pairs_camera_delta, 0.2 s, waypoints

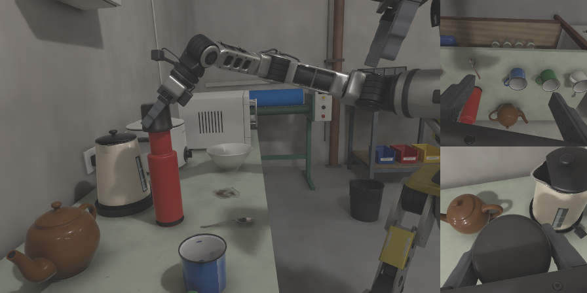R -172 -67 711, -63 75 18, -1 -24 97, 71. L 250 -142 447, -27 93 24, -28 17 -95, 96. Camera 384, -6 -97 -25

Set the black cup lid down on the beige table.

R: position x=+6 y=-24 z=-2 rotation rx=-0.1 ry=-1.4 rz=-0.4 grip=-10 | L: position x=+0 y=+0 z=+0
